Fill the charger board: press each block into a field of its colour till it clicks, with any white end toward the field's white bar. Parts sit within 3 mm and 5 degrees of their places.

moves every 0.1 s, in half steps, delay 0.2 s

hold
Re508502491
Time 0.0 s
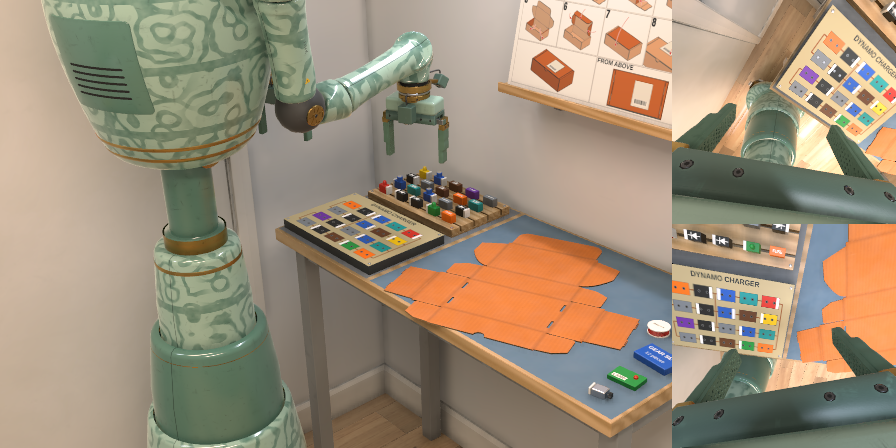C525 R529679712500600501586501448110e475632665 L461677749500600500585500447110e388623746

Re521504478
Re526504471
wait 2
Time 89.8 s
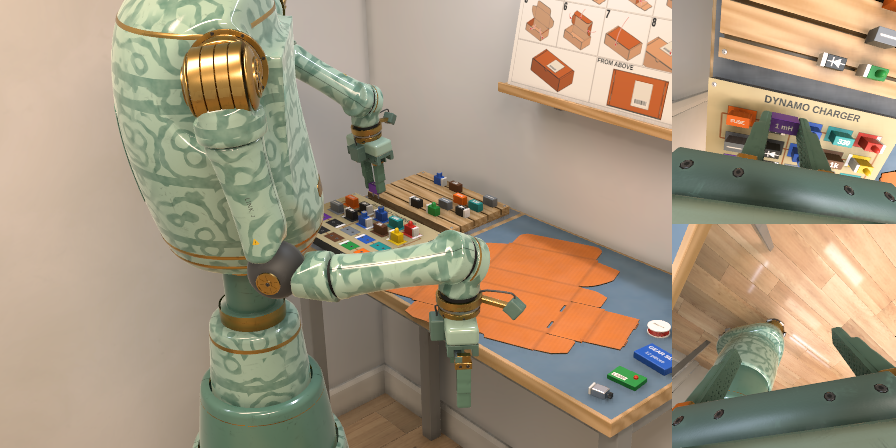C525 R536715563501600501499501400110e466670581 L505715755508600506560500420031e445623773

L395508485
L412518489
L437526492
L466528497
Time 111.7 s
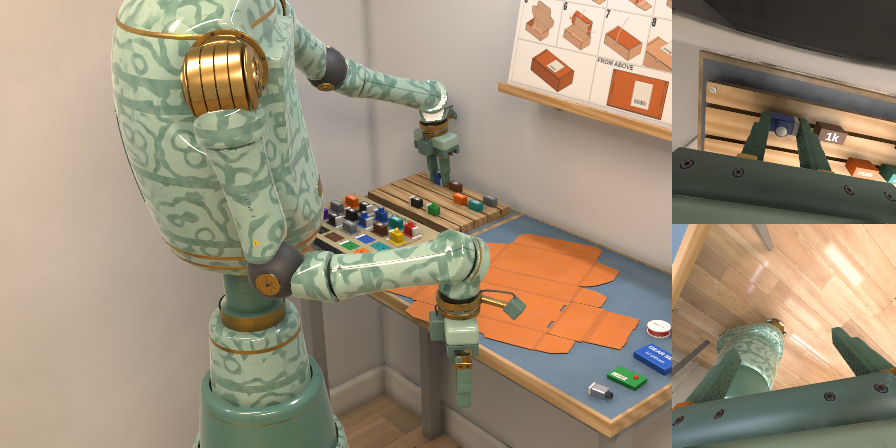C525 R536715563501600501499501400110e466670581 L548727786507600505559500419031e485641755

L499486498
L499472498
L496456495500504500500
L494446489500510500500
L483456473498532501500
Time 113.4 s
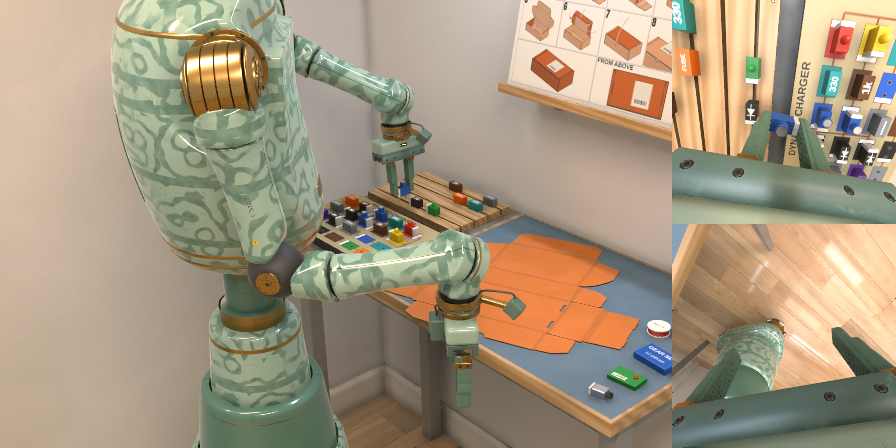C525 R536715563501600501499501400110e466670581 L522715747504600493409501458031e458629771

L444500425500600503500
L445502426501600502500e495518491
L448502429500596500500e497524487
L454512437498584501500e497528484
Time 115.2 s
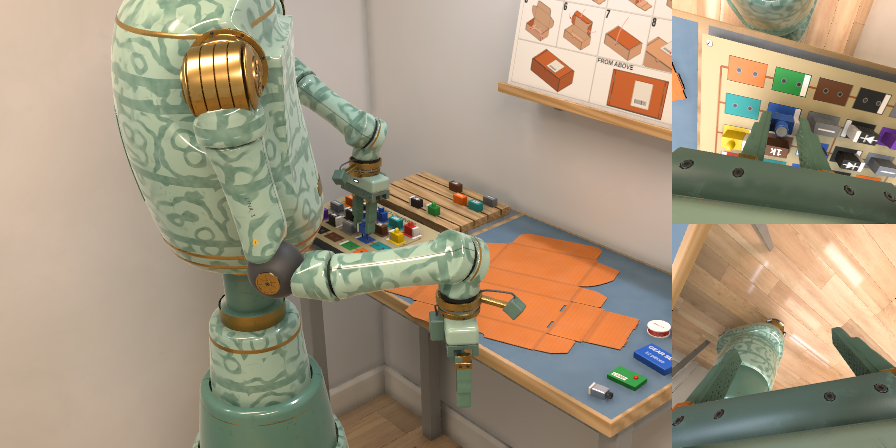C525 R536715563501600501499501400110e466670581 L501723717493600495441500580031e456638765

L501526502
L501524502
L501512502500500497500
L500498503
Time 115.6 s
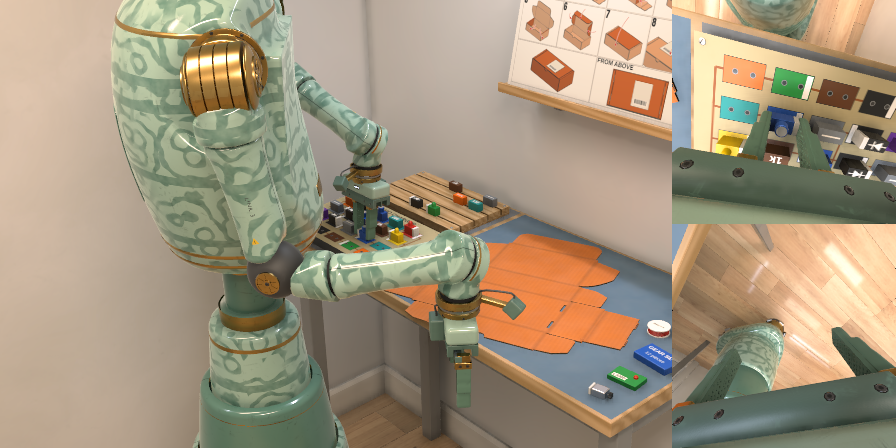C525 R535715563501600501499501400110e466670581 L501726717492600495441500580031e456640764

L501494502
hold
L501494502
hold
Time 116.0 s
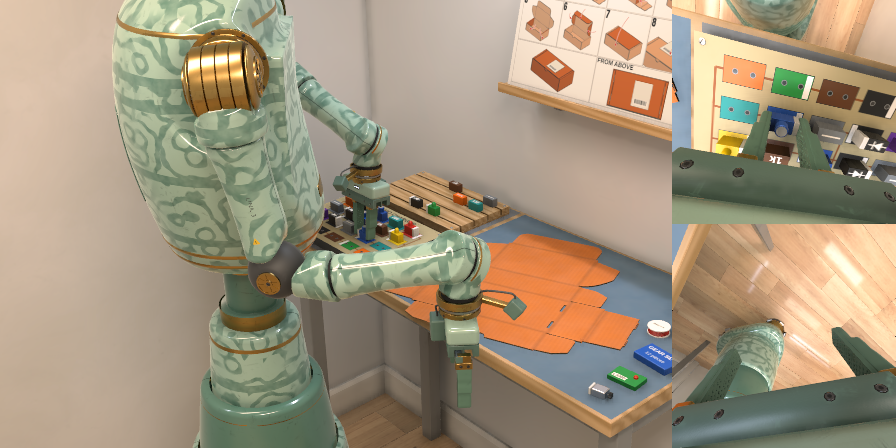C525 R536715563501600501499501400110e466670581 L501726717492600495441500581031e456639764

L501494502502500499510
hold
L500494500
L501484502499496498500
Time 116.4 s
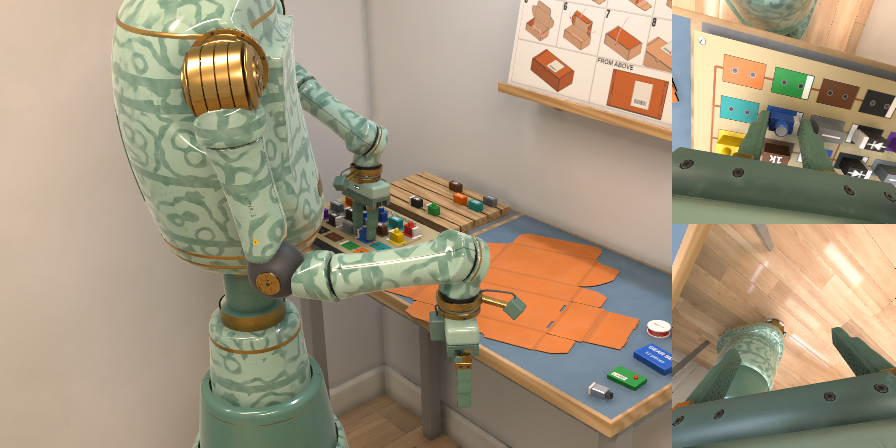C525 R536715563501600501499501400110e466670581 L501725717492600495441499580041e456639764

L507472502499488498500
L523466510500466500500
L542468517500442500500e507494505
L560478523500418500500e507506497
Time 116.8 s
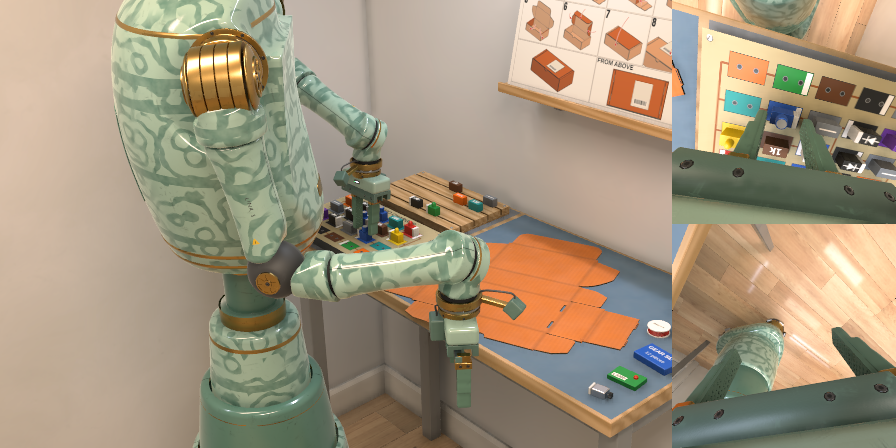C525 R536715563501600501499501400110e466670581 L502721718494600494435500576041e457636766

L571492530500402500500e510516490
L576498533500396500500
L576498533499394498500
L575498535499394498500
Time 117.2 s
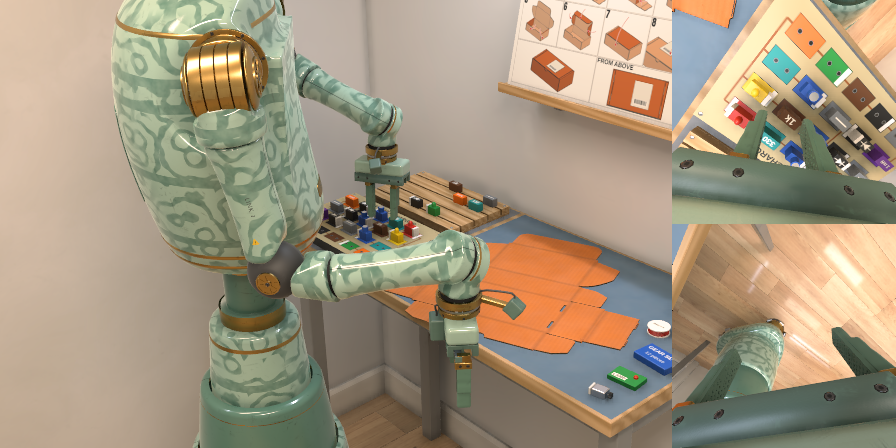C525 R536715563501600501499501400110e466670581 L513718722497600492405500533041e458638765

L573500533500396500500
L575498535500394500500e527530470
L576498536502394499500e530530468
L573498536502396499500e538528467
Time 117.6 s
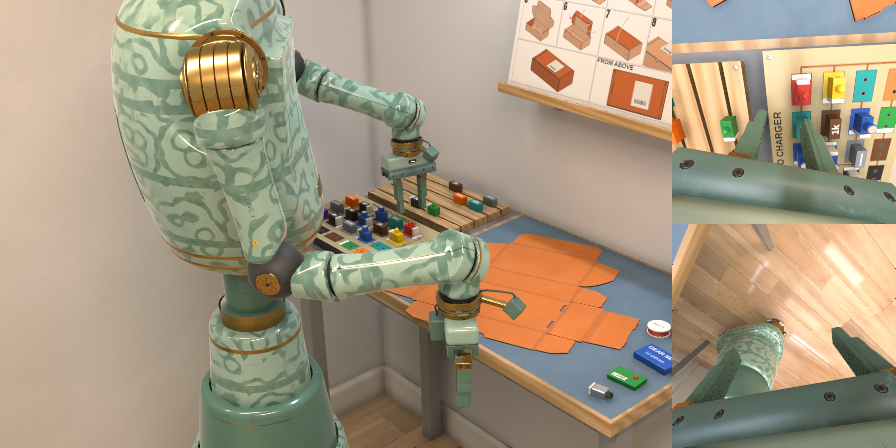C525 R536715563501600501499501400110e466670581 L532718731504600492415499447041e465644760

L573498536500396497500
L574498538499394498500
L574500538500394500500
L570502536502398499500
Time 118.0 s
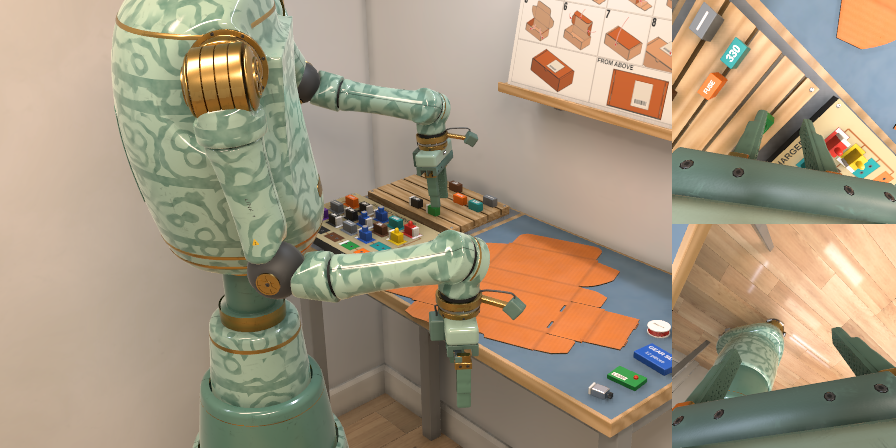C525 R536715563501600501499501400110e466670581 L545718737508600497467500405041e471648754

L565506532502406499500
L547506523502430499500
L531506516502456499500
L513504510502478499500
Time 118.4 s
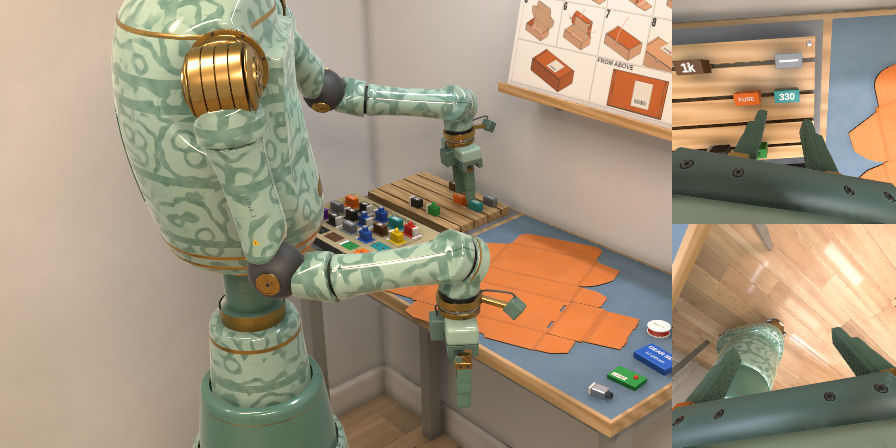C525 R536715563501600501499501400110e466670581 L560719745507600503541500409041e485651745

hold
hold
hold
L502508499
